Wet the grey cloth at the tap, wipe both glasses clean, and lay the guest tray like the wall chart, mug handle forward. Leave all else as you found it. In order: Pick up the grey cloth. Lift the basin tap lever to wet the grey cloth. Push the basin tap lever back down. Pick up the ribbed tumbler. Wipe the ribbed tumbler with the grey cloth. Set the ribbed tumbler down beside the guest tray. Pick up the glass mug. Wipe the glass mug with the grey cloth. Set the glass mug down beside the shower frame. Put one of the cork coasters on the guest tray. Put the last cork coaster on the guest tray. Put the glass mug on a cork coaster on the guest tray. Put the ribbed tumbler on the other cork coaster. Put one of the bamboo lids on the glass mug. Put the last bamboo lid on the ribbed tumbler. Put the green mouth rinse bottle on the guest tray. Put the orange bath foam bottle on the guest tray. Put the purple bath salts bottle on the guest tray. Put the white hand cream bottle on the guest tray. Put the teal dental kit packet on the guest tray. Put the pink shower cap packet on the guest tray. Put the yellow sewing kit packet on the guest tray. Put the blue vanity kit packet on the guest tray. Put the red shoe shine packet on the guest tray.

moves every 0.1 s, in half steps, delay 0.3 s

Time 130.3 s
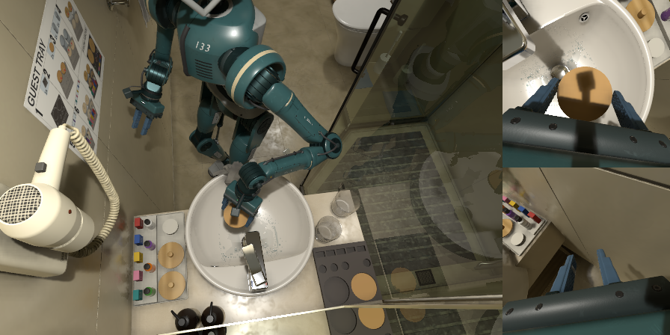C565 R407736392458575448422500562035e415742477 L499745315479594472418499557087e569716367

L626498432497456497500
L621498425497456497500
L618498420497456500500
L616498415497456500500
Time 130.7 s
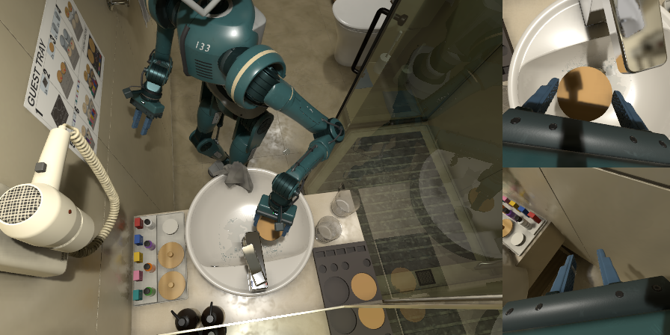C565 R407736392458574448422500562035e415742477 L526744303489594467405500531087e573716380

L616498415496456499500
L615500414496458499500e498480451
L613506416496456499500e498476445
L606528418496456499500
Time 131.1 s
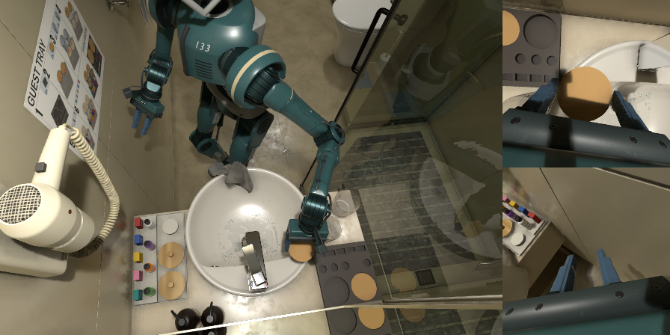C565 R407736392458574448422500562035e415742477 L551744286500593463400500500087e572715376

L594556423496460499500
L569586436496466499500
L546604450497474497500
L526596470497484497500
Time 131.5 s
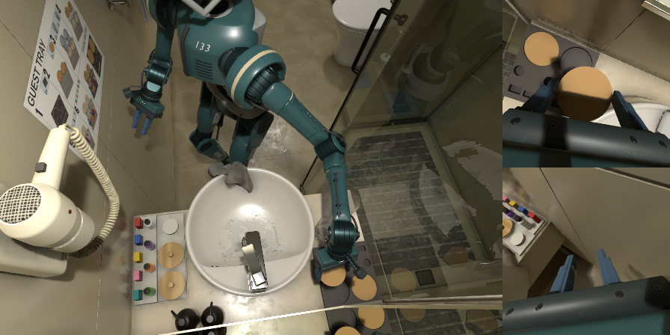C565 R407736392458574448422500562035e415742477 L574747268512592463405500469087e571711364

L513574482498490499500
L505542494
hold
L502502501
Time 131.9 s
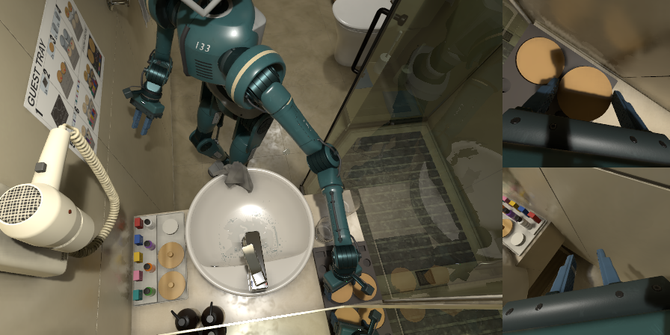C565 R407736392458575448422500562035e415742477 L583767259519591464411500454087e564712354

hold
L500502500
L496506502
L495512503498500499500
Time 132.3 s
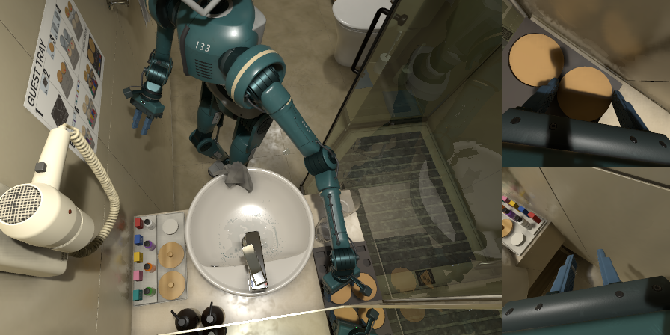C565 R407736392458574448422500562035e415742477 L583770258519591464412500453087e562713352

L497512500
L501508498
L504506495
L504504495
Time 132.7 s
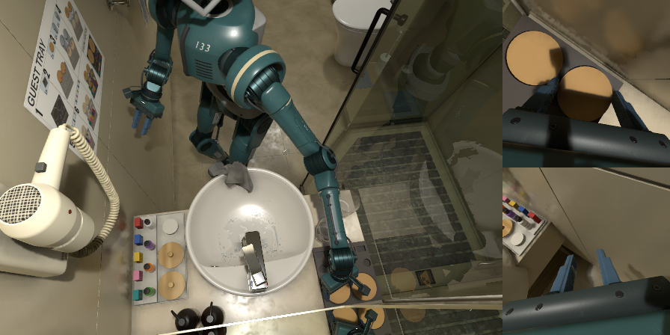C565 R407736392458574448422500562035e415742477 L583772259520591464412500453087e562714353

L503504497
L503504497
L500502500
L499502502500500500510
